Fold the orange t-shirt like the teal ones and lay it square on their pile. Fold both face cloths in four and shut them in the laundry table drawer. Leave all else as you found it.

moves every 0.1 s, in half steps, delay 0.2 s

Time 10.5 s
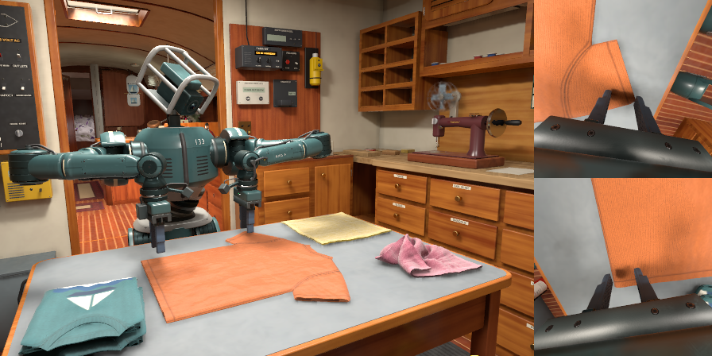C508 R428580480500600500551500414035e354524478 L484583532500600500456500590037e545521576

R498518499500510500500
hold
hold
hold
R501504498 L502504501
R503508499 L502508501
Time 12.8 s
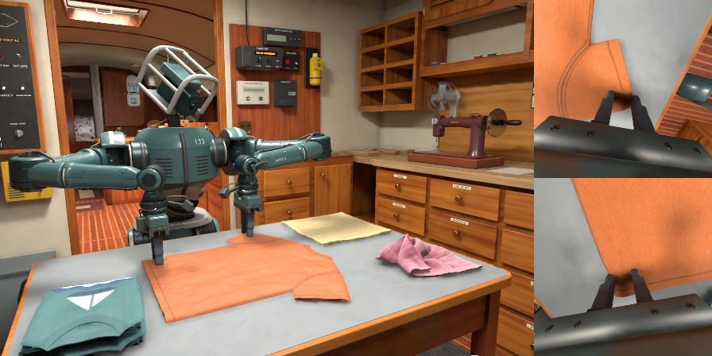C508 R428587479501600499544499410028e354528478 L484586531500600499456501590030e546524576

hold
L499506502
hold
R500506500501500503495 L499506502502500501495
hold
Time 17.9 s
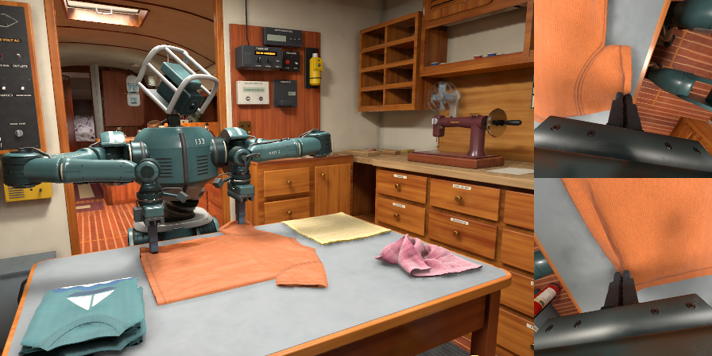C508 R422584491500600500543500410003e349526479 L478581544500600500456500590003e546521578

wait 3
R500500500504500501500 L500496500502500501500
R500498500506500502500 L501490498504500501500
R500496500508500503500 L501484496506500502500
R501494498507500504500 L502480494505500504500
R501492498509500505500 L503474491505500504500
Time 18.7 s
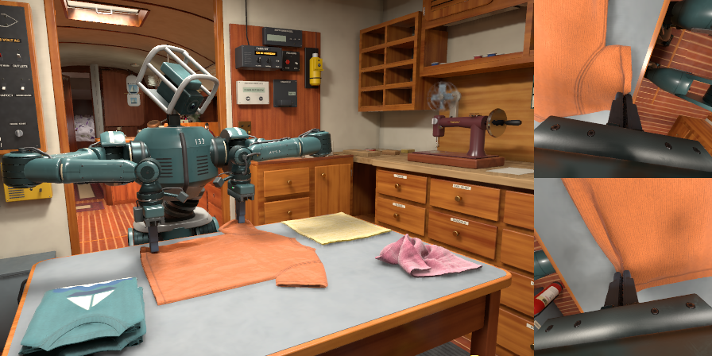C508 R422584492499600502544503410003e349526479 L478580544499600502456498590003e546521578

R501492496511500506500 L507470486505500504500
R502492494511500506500 L511466480508502503500
R503490492513500506500 L512464477508500503500e497480497
R503488491513500506500 L515462469507500504500
R504488489513500506500 L519462464509500505500
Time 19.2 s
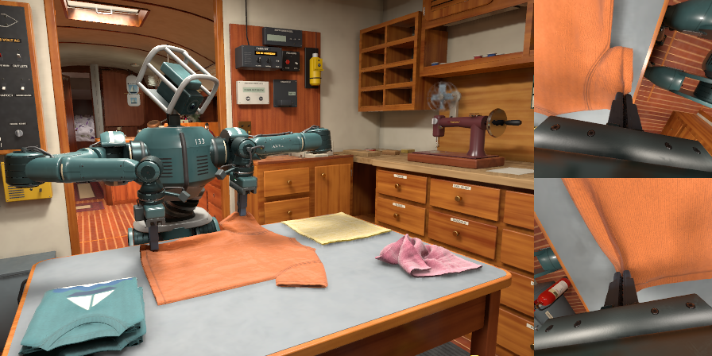C508 R423582491494599511543512411003e351525479 L480572540496600508457491590003e546518578

R506490489514500507500 L523466457509500503500
R506490487514500507500 L526468450509500503500
R507492486516500508500 L528472444509500505500
R508494484516500508500 L532478439509500505500
R508496482516500510500 L532488437509500505500e484496467
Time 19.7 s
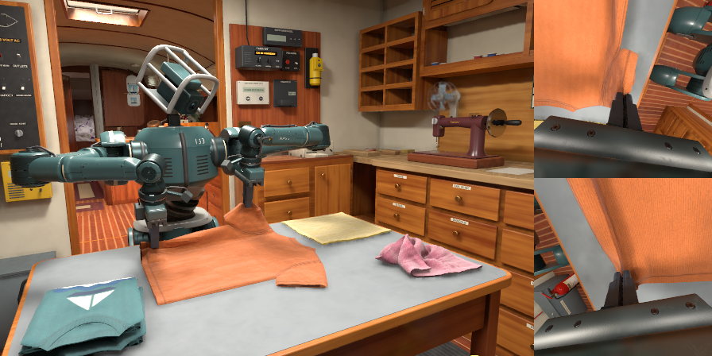C508 R424579487489597523542526413003e355525478 L485562530492598516457482588003e544515575

R508498482516500510500 L533494435509500503500e479494461
R508500482516500508500 L535502434509500503500
R508502482516500508500 L535512434511500504500
R508506482514500507500 L535522436509500505500
R508508484514500509500 L532528439509500505500
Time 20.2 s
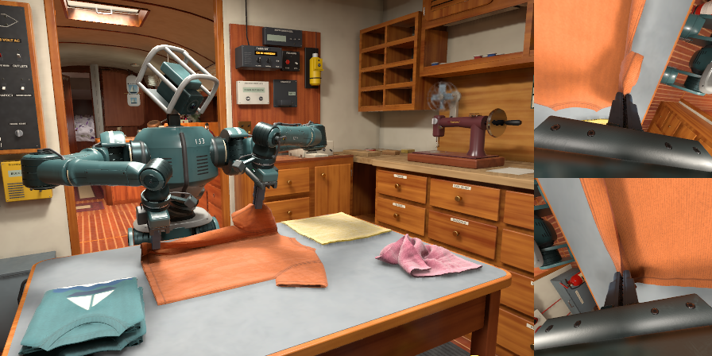C508 R426578483482591538540542418003e362526477 L493560513488596526458472586003e539514566

R507508486516500510500e532504498 L528534442509500503500
R506510487516500508500e534500499 L526538448509500503500
R506510487514500507500e532498500 L524542455508500503500
R506512489513500506500e532500500 L522544461508500503500
R504512493513500506500e529502502 L517544468508500503500
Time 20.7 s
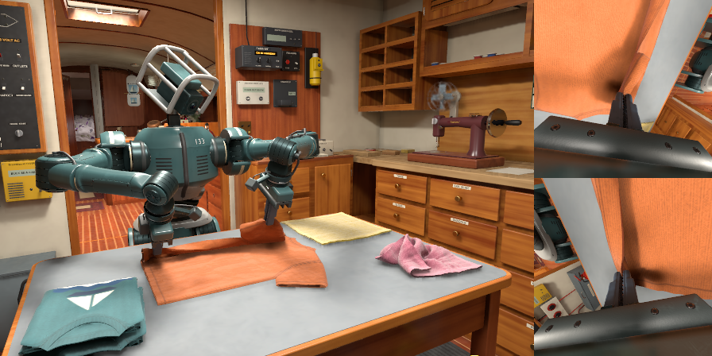C508 R428580479476583550536555425003e371528477 L500568498483592534460462583003e532520553

R502510494513500506500e527500501 L513542475508500503500
R502510494511500506500e529502502 L511538480508500503500
R502508494511500506500e527504503 L510534484508500503500
R501508498511500506500e522504503 L506530489506500502500
R500508500509500505500e520502503 L504524495504500501500
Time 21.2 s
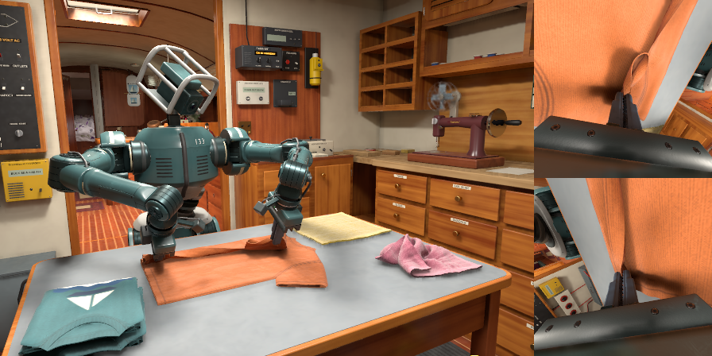C508 R429583477472576559533565432003e378528477 L504578491480589541461454580003e523526544

R500506500508500503500e514498503 L503518499504500501500
R500504500506500502500e515500501 L503512499503500503500
Re510500501 L501506498
L500502500502500501500
hold
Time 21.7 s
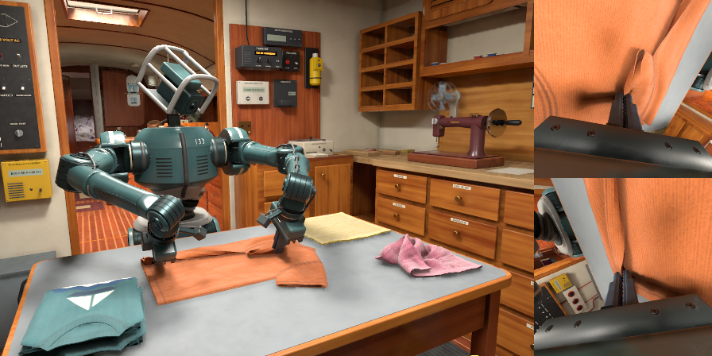C508 R430584476470571564531571436003e383528478 L505583489478587544462451578003e519530541

L500502500
hold
hold
hold
R501498498494498498510 L500500500496500499510
R501496498489498494512 L500498500491500495512
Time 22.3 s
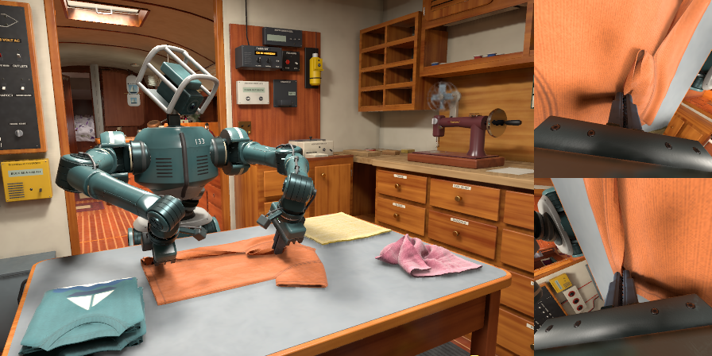C508 R430584476470571564531571436003e383528478 L505583489478587545462450578003e518530540

R501496498486500493500 L499496502489500494500
R503496499486500493509 L499498502489500494509
R503496497487500494500 L498498499489500496500
R501496496487500494508 L498496499489500496508
R501496498486500493500 L500498500489500496500
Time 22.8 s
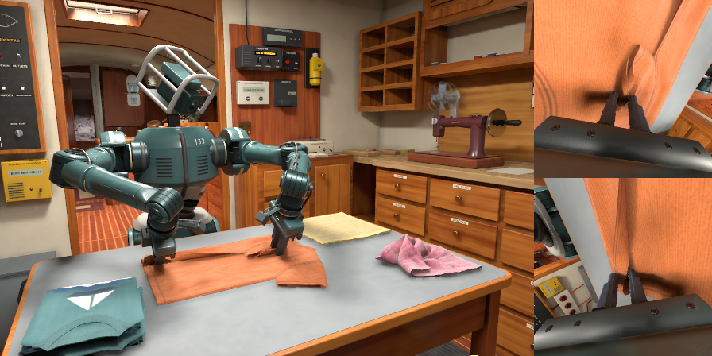C508 R430583476472578557534563430024e379525477 L505583490481590539460457581024e522529544

R501496498486500493500 L500498500491500495500
L500498500495500496500
hold
L500500500
hold
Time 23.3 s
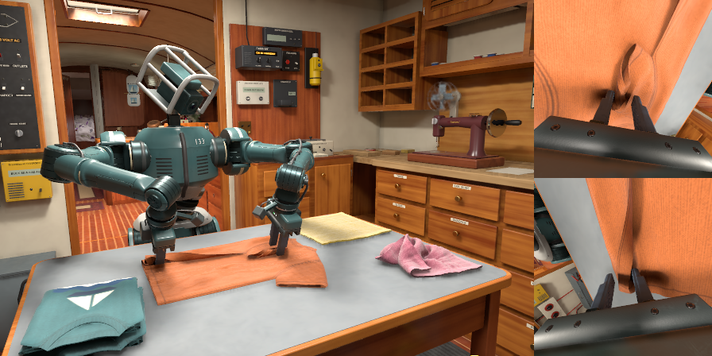C508 R430582476476585548537553424032e375522477 L504582490485594531459465584032e526527547

R500502500496500499500 L499500502498500499500
R497504503486500493500 L499502504491500497500e516488516
R496504507473500486500 L496504507484500492500
R495502509466500482500 L495504509480500491500
R499502504466500482500 L496504507478500490500
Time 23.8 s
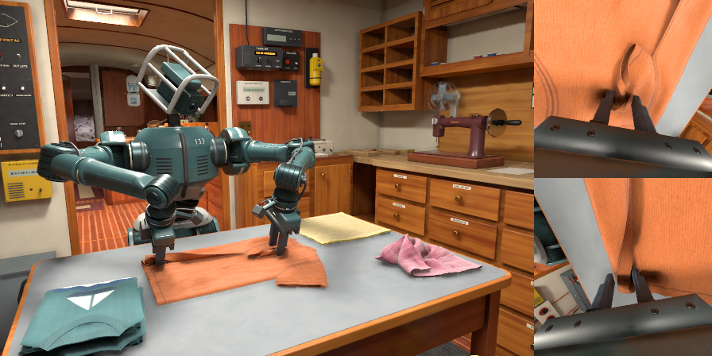C508 R430583476479588542539547421032e373521477 L504583490487595527458470586032e528526548

R500504500466500482500e456476506 L499502502478500490500
R501504496466500482500 L501502498479500488500
R504502495466500482500 L501502496479500488500
R504500493468500483500 L502502494480500491500
R504502493480500491500 L504502493
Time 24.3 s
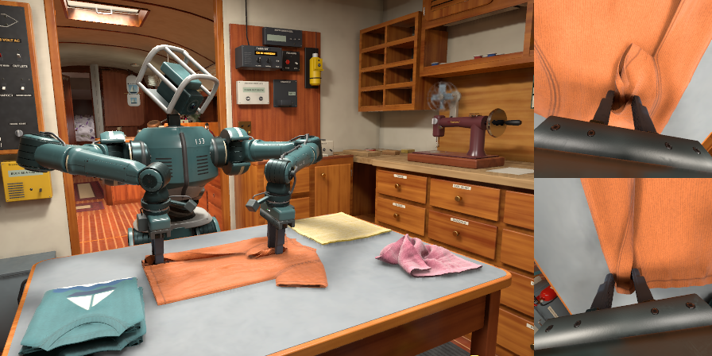C508 R429584476494599512543513411032e361515478 L504584491497600507457492590032e535524556

R503504491 L505504491496500499500
R507504486500500500500 L507504486
R510504482 L508502482
R512502479 L510502478
R510504478 L512502477
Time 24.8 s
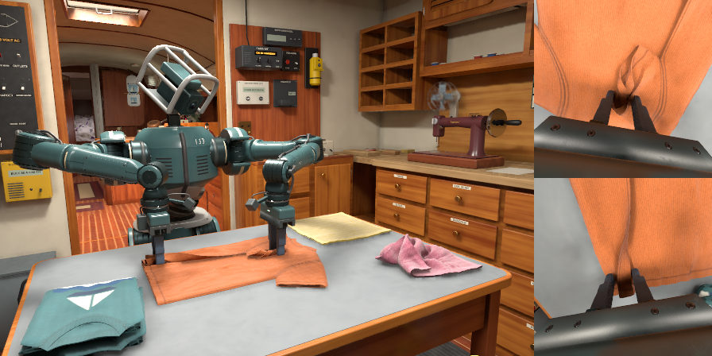C508 R431585474500600500544500410032e358514479 L505584488500600500456500590032e536524558

R510502478 L512502477
R512502479 L512502477
R512500477 L512502477499500497500
R512502477 L513502475
R512500477 L513502475
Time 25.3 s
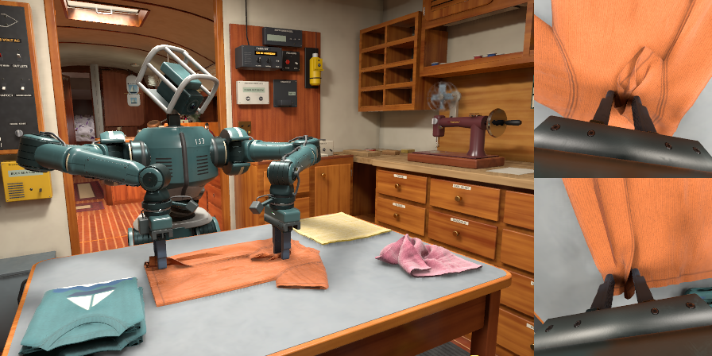C508 R434585468500600500544500410032e361515478 L508584482499600500456499590032e533525554

R512502477 L515502475
R510500476 L512502477
R509500480 L512500479
R508496482e513492500 L508496482e486492487
R508490484 L510490484
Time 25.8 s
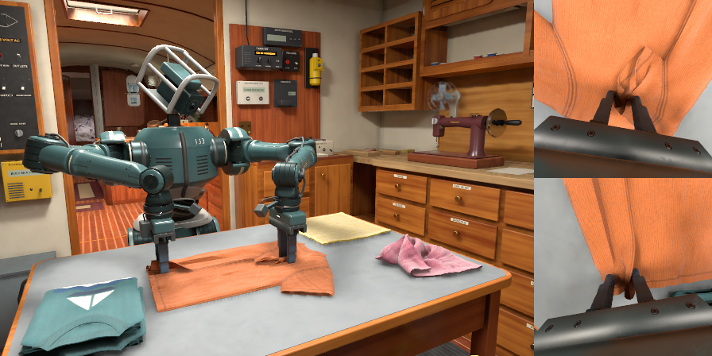C508 R436585462500600500544500410032e365517478 L511585476500600500456500590032e529526550

R507480486 L507480486
R506474487 L507472486
R506468487 L506466487
R506466489 L505466491
R504478495 L502478494
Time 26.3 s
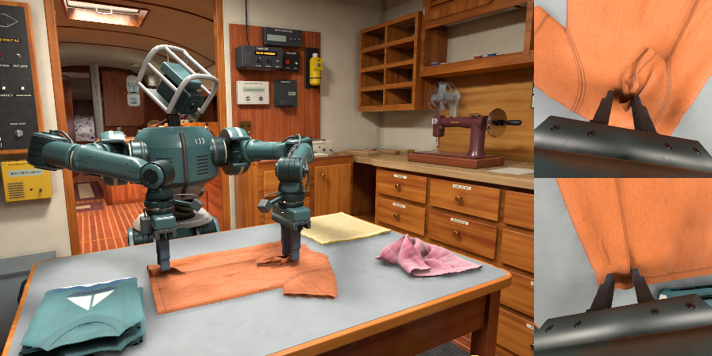C508 R438581458500600500544500410032e367515478 L513580472500600500456500590032e526524547

R501492498
hold
hold
B502500500
R500500500 B507499499
B511498499
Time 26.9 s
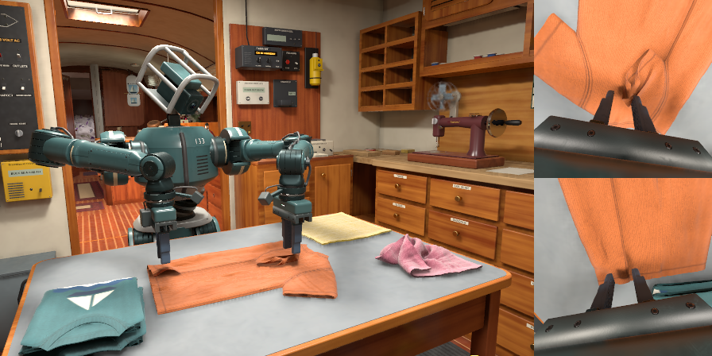C508 R439577457500600500544500410032e368513478 L513576471500600500456500590032e525522546

B508499500
hold
B501500500
B502500499
B503499499
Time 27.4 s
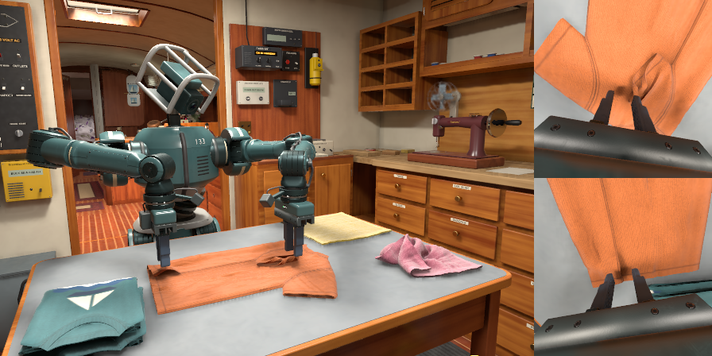C508 R440577454500600500544500410032e369513475 L514576468500600500456500590032e526522543

B504499500
B505499500
B506500500
B507500500
B507499500
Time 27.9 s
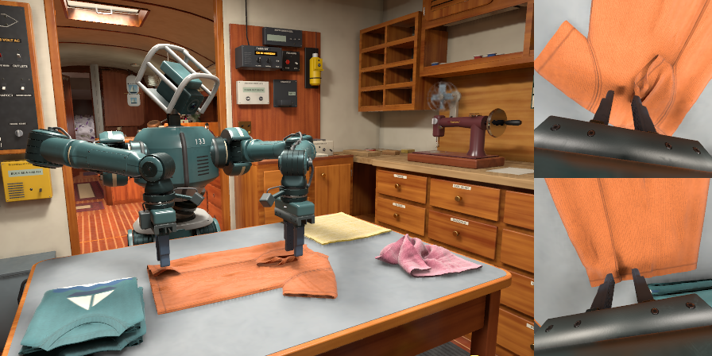C508 R440577452500600500543500410032e369513473 L515576466500600500457500590032e527522541

B508499499
B509499499
B510499499
B510498500
B510498499
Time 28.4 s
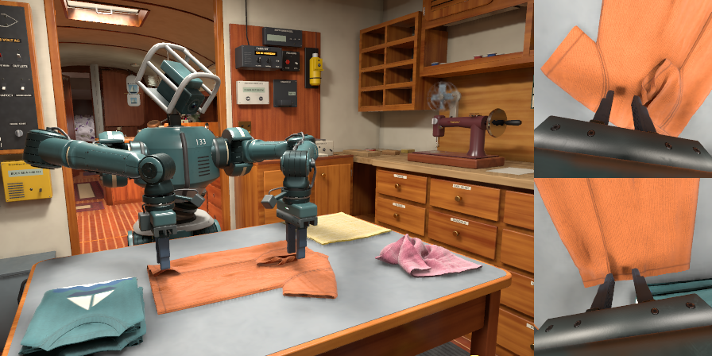C508 R441577448500600500543500410032e370513470 L516576462500600500457500590032e528522537

B510499499
B511499499
B511499500
B511498500
B511499499
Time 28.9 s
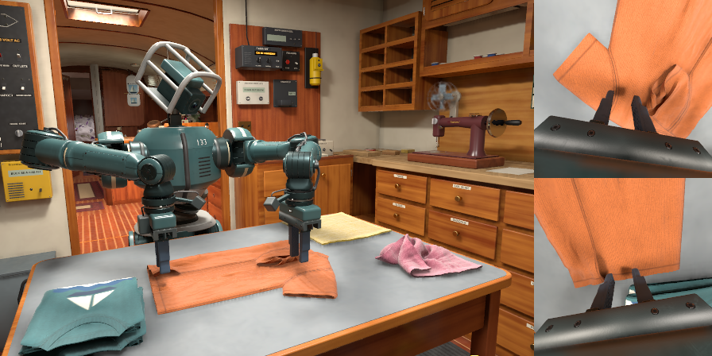C508 R443577443500600500543500410032e372513465 L517576457500600500457500590032e529522532

B511499499
B511499499
B511498499
B511498499
B510499500
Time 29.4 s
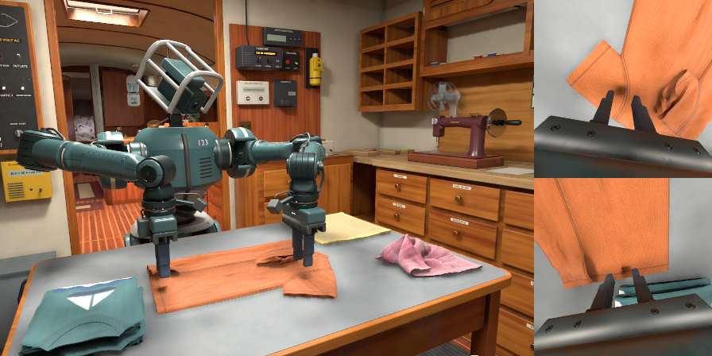C508 R444577438500600500543500410032e373513459 L519576451500600500457500590032e531522526

B509499500
B509499499
B508499499
B507499499
B507499500
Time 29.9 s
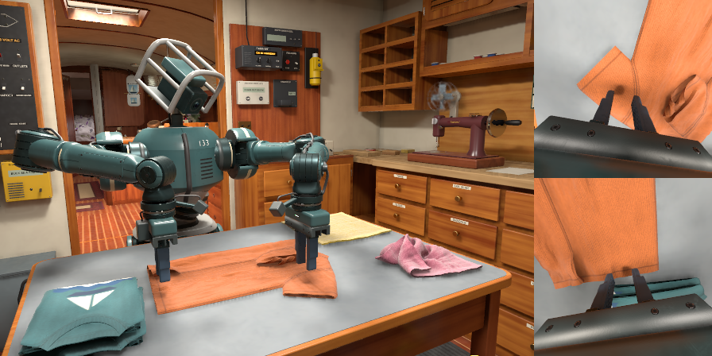C508 R445577433500600500543500410032e375513454 L520576446500600500457500590032e532522521

B506499500
B505500500
B504500500
B503500500
B502499500
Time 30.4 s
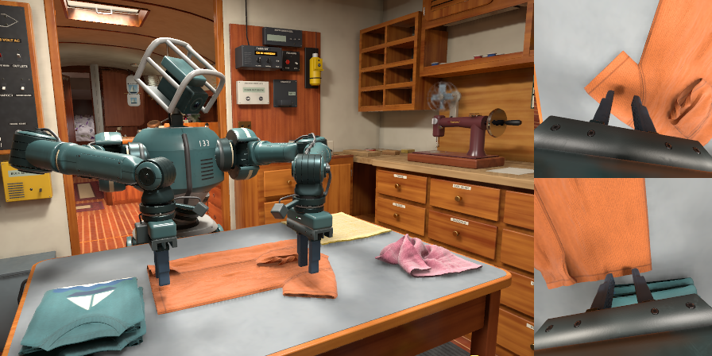C508 R446577429500600500543500409032e375513451 L521576442500600500458500591032e533522517

hold
hold
hold
hold
hold
hold
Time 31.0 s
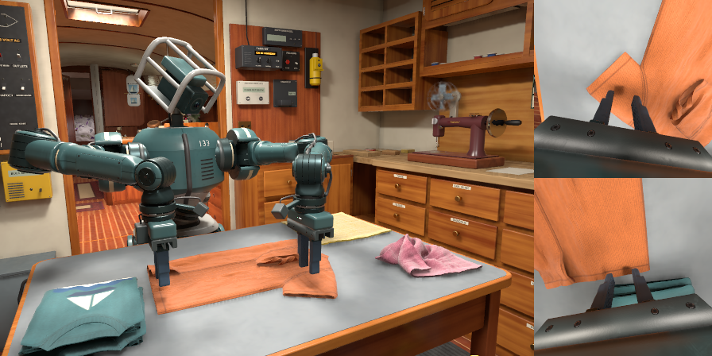C508 R446577428500600500543500409032e376513450 L521576441500600500458500591032e534522516

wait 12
R511506493 L510506489
R522512484 L521512476498500499500
R527516482 L523516470
R525516483500500500497 L522516472499502497497
R520514486500502500497 L519514477497502497500
R517516489 L517514481
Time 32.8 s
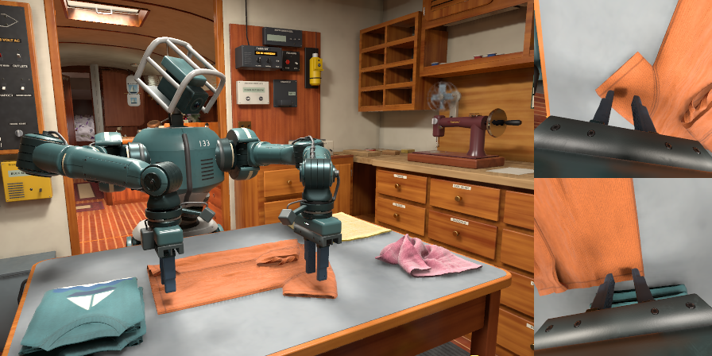C508 R451579425500600500542500409031e380514450 L525578437500600499458500591032e530524514

R513516492 L513514486
R509514492 L508516490498500499500
R506514496 L504514493
R503514497 L503514497
R501516498 L501514498
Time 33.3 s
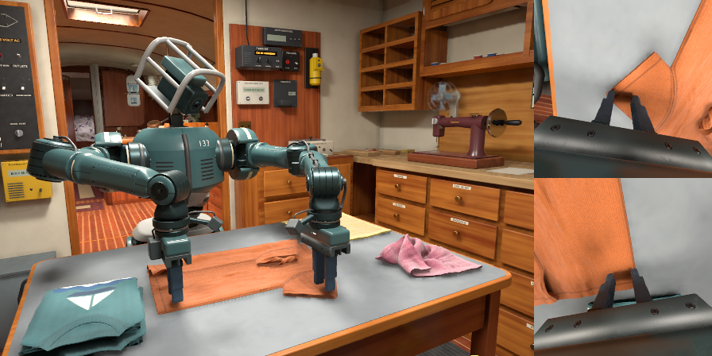C508 R454583423500600500542500409029e385517450 L528582433501600498458503591029e526526510

R501514498 L503514499
R502514501 L503512499
R502512501 L500512500
R500510500 L500512500
hold
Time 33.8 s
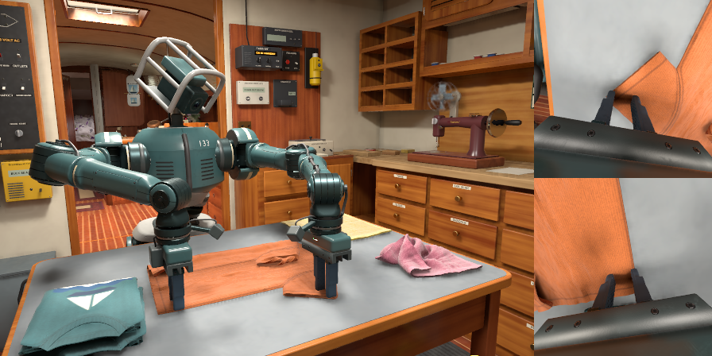C508 R455587422500600500542500409028e386519450 L528585432501600497458503591029e525528509

hold
R500506500500500500494 L500510500500500500494
R500506500500500500490 L500508500500500500490
hold
L503508499
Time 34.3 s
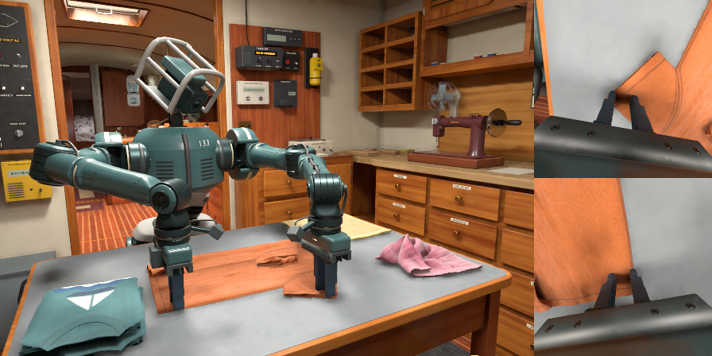C508 R455587423500600500542500409020e386519450 L528585432501600497458503591021e524528509

hold
R501506498500500500495 L503508499500500500495
hold
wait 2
R500506500500500500496 L503508499501500498495
hold
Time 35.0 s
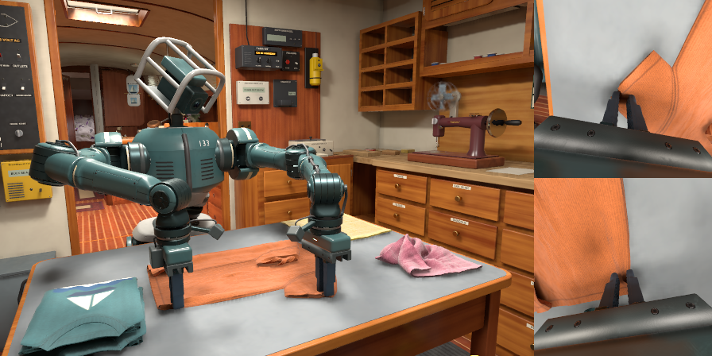C508 R455587422500600500542500409014e386519450 L528585432501600497458503591014e525528509

hold
hold
R500508500502500501495 L500508500500500500495
R500508500502500501495 L500508500500500500495
hold
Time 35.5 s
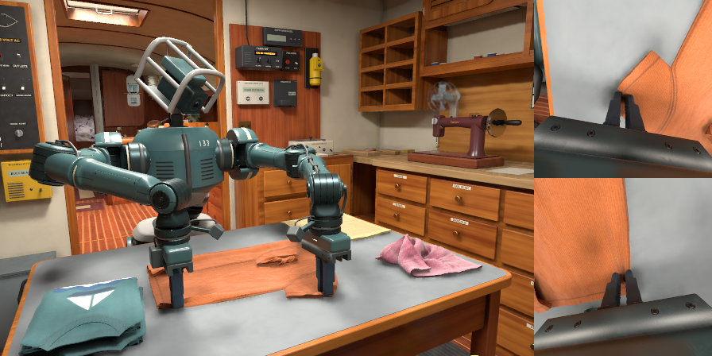C508 R455587422501600500542499409010e386519450 L528585432501600498458503591009e524528509

hold
hold
R498508499499500502490
hold
hold
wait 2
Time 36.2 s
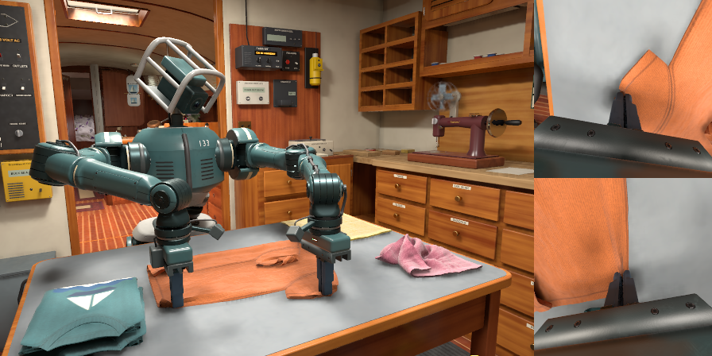C508 R455587422500600500542500409004e387519450 L528585432501600497458503591002e525528509

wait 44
R500504500498500499500 L502502501498500499500
R500502500 L502494501
R500498500497500497500 L499484502496500499500
R498494499495502496500 L497476503494500498500
R497490501493502496500 L496468507494500498500
R499488504491500497500 L494464511494500498500e525474519
